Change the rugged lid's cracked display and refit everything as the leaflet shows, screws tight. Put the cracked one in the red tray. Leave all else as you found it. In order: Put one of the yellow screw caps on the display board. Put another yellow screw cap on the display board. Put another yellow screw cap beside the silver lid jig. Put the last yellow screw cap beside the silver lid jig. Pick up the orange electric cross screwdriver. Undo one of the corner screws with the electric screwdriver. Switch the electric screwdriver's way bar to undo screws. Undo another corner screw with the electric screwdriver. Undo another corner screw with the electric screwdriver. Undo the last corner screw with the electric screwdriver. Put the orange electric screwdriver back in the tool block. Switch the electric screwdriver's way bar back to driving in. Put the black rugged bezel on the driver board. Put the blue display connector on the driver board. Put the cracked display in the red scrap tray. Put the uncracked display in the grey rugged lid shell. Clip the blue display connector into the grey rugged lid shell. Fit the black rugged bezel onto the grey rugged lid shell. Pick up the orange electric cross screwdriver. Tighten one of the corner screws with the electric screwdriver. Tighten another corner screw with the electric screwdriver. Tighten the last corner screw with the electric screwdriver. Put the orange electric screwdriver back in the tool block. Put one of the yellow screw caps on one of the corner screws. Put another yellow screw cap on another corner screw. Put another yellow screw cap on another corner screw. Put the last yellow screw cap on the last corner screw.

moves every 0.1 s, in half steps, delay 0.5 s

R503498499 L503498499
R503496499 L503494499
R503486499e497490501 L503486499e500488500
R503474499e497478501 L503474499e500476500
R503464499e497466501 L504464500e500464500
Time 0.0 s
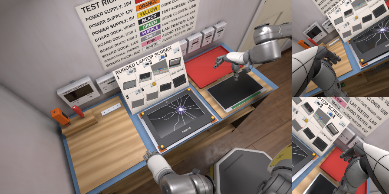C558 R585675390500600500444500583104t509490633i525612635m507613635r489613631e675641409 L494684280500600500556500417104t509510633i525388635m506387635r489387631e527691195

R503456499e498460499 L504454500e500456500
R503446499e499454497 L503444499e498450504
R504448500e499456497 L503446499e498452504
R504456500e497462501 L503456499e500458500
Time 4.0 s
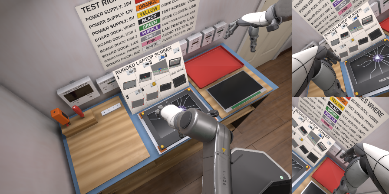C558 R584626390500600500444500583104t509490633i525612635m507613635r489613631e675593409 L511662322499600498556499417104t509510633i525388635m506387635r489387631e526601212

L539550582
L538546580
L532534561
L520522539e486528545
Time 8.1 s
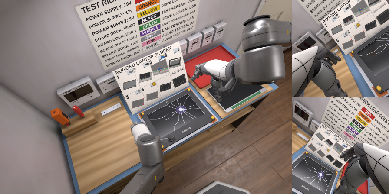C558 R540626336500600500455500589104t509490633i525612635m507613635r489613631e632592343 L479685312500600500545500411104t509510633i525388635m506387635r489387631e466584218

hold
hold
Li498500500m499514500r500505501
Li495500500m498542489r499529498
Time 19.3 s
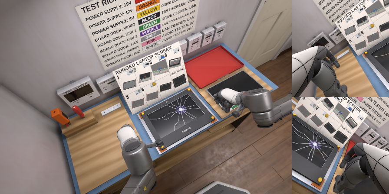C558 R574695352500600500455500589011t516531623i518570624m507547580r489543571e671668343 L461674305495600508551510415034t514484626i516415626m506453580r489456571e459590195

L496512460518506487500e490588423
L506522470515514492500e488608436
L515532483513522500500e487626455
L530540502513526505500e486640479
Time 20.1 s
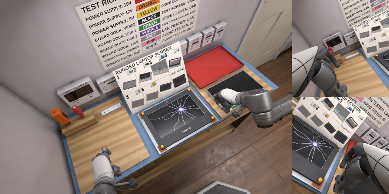C558 R574695352500600500455500589011t516531623i518570624m507547580r489543571e671668343 L449670285506595529553522418034t514484626i516415626m506453580r489456571e456615160

L518548563489486486500e484588590
L536540570488492489500
L552534575487496491500
L563526579487498495500
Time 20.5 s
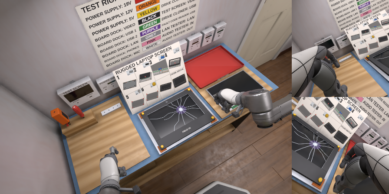C558 R574695352500600500455500589011t516531623i518570624m507547580r489543571e671667343 L452681289510594533545525415034t514484626i516415626m506453580r489456571e452648163

L571518581486502497500
L576508576486504502500e503522627
L578502571486506506500e507508624
L578494564487506509500e512500618
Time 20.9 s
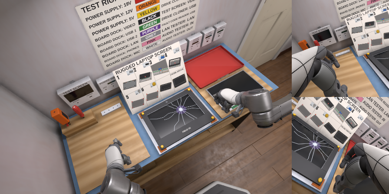C558 R574695352500600500455500589011t516531623i518570624m507547580r489543571e671667343 L457691303517595526554513417034t514484626i516415626m506453580r489456571e449664184

L577490557488506510500e516494611
L571486549489506512500e518488601
L564486541491508513500e521484591
L558484536492506512500e520480580
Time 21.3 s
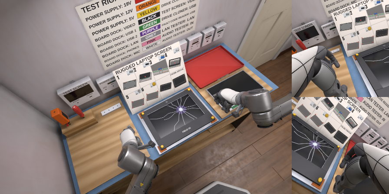C558 R574695352500600500455500589011t516531623i518570624m507547580r489543571e671667343 L472696319518597516553503415034t514484626i516415626m506453580r489456571e449670210

L549484527494504513500e519480568
L541484521495504511500e519482559
L532486516496504509500e517486547
L524490510497504505500e512490530
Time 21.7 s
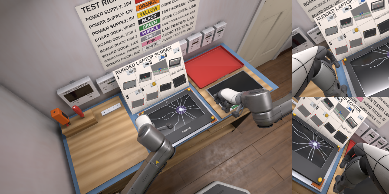C558 R574695352500600500455500589011t516531623i518570624m507547580r489543571e671667343 L487694331511599506549500413034t514484626i516415626m506453580r489456571e453667232

L513494505500502504500e508492520
L506496501
hold
hold
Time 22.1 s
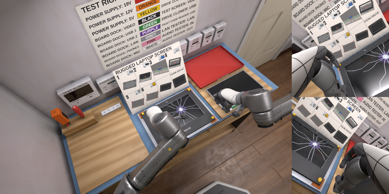C558 R574695352500600500455500589011t516531623i518570624m507547580r489543571e671667343 L495692336503600501547499411034t514484626i516415626m506453580r489456571e456664242

hold
R499506493 L506506505
R498516490 L515516514
R498530486 L529532531502498501500
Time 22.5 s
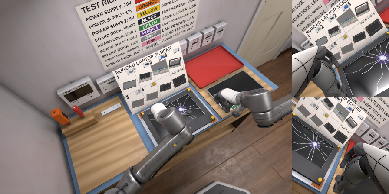C558 R574695352500600500455500589011t516531623i518570624m507547580r489543571e671667343 L498690338500600500545500411034t514484626i516415626m506453580r489456571e458662246

R499542484 L538544544502496501500
R497552483 L544556551502496501500
R496554485 L543562548504496502500
R500554487 L533572537
R501550489 L522574522504498502500e529536513
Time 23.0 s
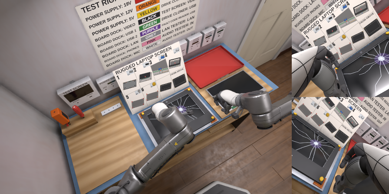C558 R574698350500600500455500589011t516531623i518570624m507547580r489543571e671669343 L501694342500600500546500411034t514484626i516415626m506453580r489456571e460665249

R499536493 L511560510
R500524496 L504538502
R499510497 L501518498
hold
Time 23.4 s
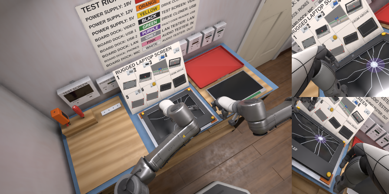C558 R573710347500600500455500589011t516531623i518570624m507547580r489543571e671677339 L510708352499600501548501412034t514484626i516415626m506453580r489456571e469673258

hold
hold
L499498497
hold
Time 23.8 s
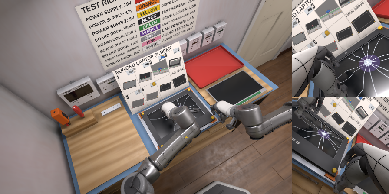C558 R573716347500600500455500589011t516531623i518570624m507547580r489543571e672680337 L511717353499600502548502413034t514484626i516415626m506453580r489456571e472677258

L497498496
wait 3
R491508504501500498500 L502508496
R482516509 L504522497
R483524507e486506502 L503530499
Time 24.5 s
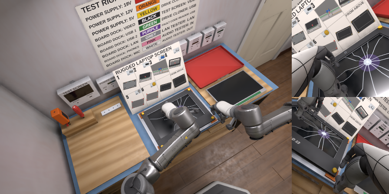C558 R573716347500600500455500589011t516531623i518570624m507547580r489543571e672680337 L511717353499600502548503413034t514484626i516415626m506453580r489456571e472677257

R492526503 L502530501
R500524500 L501524498
R503518499 L500516496
R501512498 L500514496t500501500
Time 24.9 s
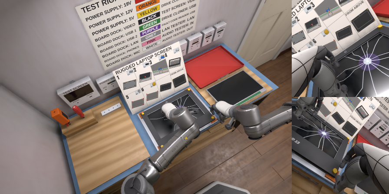C558 R571718348501600500455500589011t516531623i518570624m507547580r489543571e670681337 L511719353499600502549502413034t514484626i516415626m506453580r489456571e472679257

hold
hold
Ri500501501 Lt499502502
R501504498
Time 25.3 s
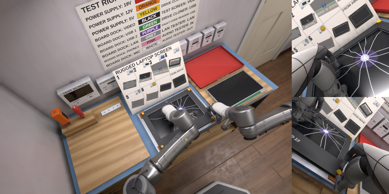C558 R570722349501600500455500589011t516531623i518570624m507547580r489543571e670683337 L511723353499600502548502412033t514483624i516415626m506453580r489456571e473681256

R499502497 Lt499502502
R498498499 L498512499500498500500t499503502i500499500
Rt500500499
Ri499502501 Lt499503503
Li500499501
hold
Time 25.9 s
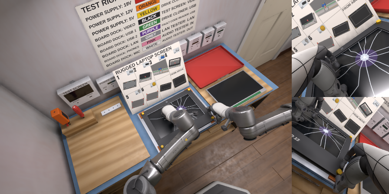C558 R570723349500600501455500589011t516531623i518570623m507547580r489543571e670683336 L511724353499600502548502412033t514483624i516415626m506453580r489456571e473681257

Ri499502501
hold
R498498499 Li500501499
Ri499502501
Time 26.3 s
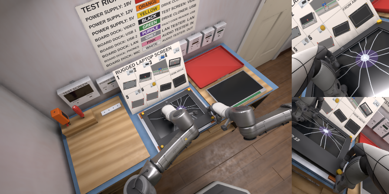C558 R570722349500600500455500589011t517531622i518570623m507547580r489543571e670683337 L511723354500600502549501413034t514484625i516414626m506453580r489456571e473681257

hold
Lt499503502
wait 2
L500514496
hold
R498500499i500501500
hold
Lt499504502
R500500500
hold
Rt500503500i500496500
Rt501504500i501495500
Ri501495500 Lt499504501
Rt501504501i501495500
Rt500499500i500495500
Ri500495500
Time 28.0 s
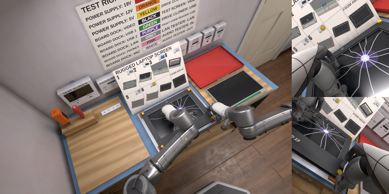C558 R570722349501600500455500589012t517531622i518571624m507547580r489543571e669683337 L511723354500600501549501413034t514484625i516415626m506453580r489456571e473681257

Ri500495500
Rt501506498i501494497 Lt499504502
Rt502519494i504483490m500500497r500500497
Rt503530487i506473481
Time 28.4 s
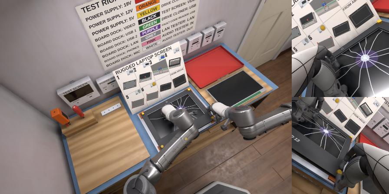C558 R570722349501600500455500589005t517535623i519565624m507547580r489543571e669683337 L511723354500600501549501413034t514484625i516415626m506453580r489456571e473681257

Rt504532484i507471478m500500496r500500497
Rt504533484m500500497r500500497
Rt504533483m500500497r500500497
Rt504532483m500500497r500500497
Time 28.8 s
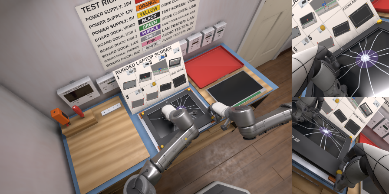C558 R570722349501600500455500589002t517536621i519561623m507547579r489543571e669683337 L511723354500600501549501413034t514484625i516415626m506453580r489456571e473681257

Rt504532483i507470478m500500497r500501497
Rt504532483m500500497r500501497
Rt504532483m500500497r500501497 Lt499504503
Rt504532483m500500497
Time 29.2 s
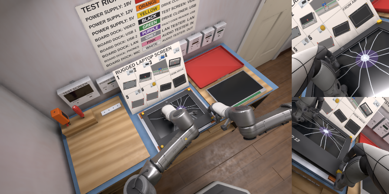C558 R570722349501600500455500589001t517537622i519561623m507547575r489544566e669683337 L511723354500600501549501413034t514484625i516415626m506453580r489456571e473681257

Rt504532483m500501497r500501498
Rt504532483 Lt499505502
Rt504532483m500501499r499502499
Rt504532483
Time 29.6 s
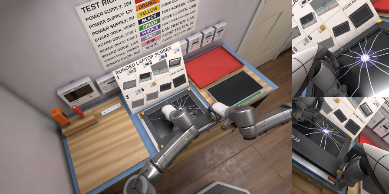C558 R570722349501600500455500589001t517537622i519561623m507547571r489545562e669683337 L511723354500600501549501413034t514484625i516415626m506453580r489456571e473681257

R498500499t504532483
R498498499t504532483 Lt499505501
Rt504532483
R498496499t504532483
Rt504532482
R498494499t504532482
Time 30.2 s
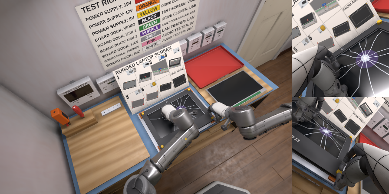C558 R570722349501600500455500589002t517537622i519561623m507548568r488547560e669683337 L511723354500600501549501413034t514484625i516415626m506453580r489456571e473681257

Rt504532482
Rt504532482
Rt504532482
Rt503532482i507470478
Rt503532482 Lt499504502
Rt503532482
R500498500t503532482
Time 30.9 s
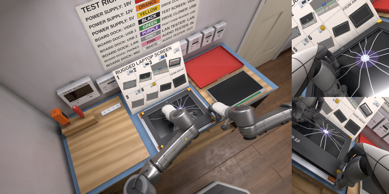C558 R570721349501600500455500589001t517537622i519561623m507548568r488547560e669683337 L511723354500600501549501413034t514484625i516415626m506453580r489456571e473681257

Rt503532482
R498496499t503532482
Rt503532482
Rt503532482
R500496500t503532482
Rt503532482
Rt503532482
R499498497t503532482
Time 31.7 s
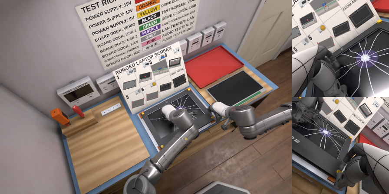C558 R570721349501600500455500589001t518537622i519561623m507548568r488547560e669682337 L511723354500600501549501413034t514484625i516415626m506453580r489456571e473681257

Rt503532482
Rt503532482
R500496500t503532482
Rt503532482
Rt503532482
Rt503532482 Lt499504502
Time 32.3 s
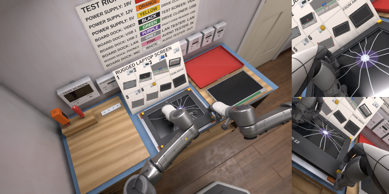C558 R570720349501600500455500589001t518537622i519561623m507548568r488547560e669682337 L511723354500600501549501413034t514484625i516415626m506453580r489456571e473681257

Rt503532482
Rt503532482
R502496501t502528485i505474483
R509490504t501523489i504479488m500501499
R524488514t501519491i503482490
R544494529t500517492i502485492
R554502539t500515493i501486493e560472492
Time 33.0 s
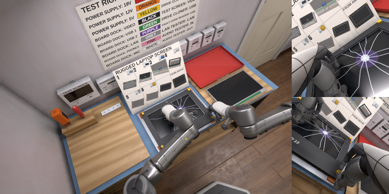C558 R570720349501600500455500589001t518537622i519561623m507548568r488547560e669682337 L511723354500600501549501413034t514484625i516415626m506453580r489456571e473681257

R558508540t500514494i502488494e562472489
R546522532t500513494m500500501 Lt499503501
R523540516t500513495i502489495
R506542505t500512495
